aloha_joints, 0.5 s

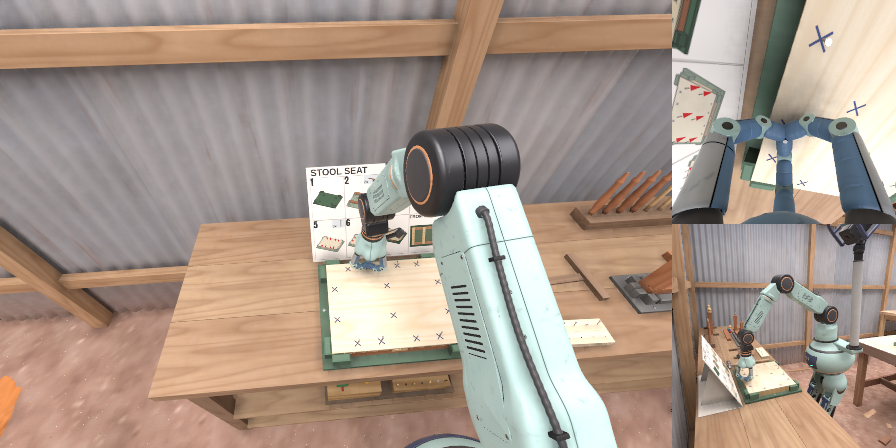R joints -7 50 93 -1 33 -160, 528 65 827, 0 0 -100, -98 21 0, 0, tips 0 -5 129, 6 4 130, -6 4 130. Torso joints 313. Base. Head -5 48. Camera 43 203 1564, 67 -6 -74, -9 -100 0
[-0.120, 0.869, 1.619, -0.019, 0.570, -2.792, 0.00, 0.000, -0.005, 0.129, 0.006, 0.004, 0.130, -0.006, 0.004, 0.130, 0.313, 0.000, 0.000, 0.000, -0.086, 0.839]

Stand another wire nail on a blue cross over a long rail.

[-0.121, 0.905, 1.603, -0.022, 0.554, -2.788, 0.10, 0.000, 0.010, 0.117, -0.016, -0.010, 0.108, 0.016, -0.010, 0.109, 0.312, 0.000, 0.000, 0.000, -0.086, 0.839]
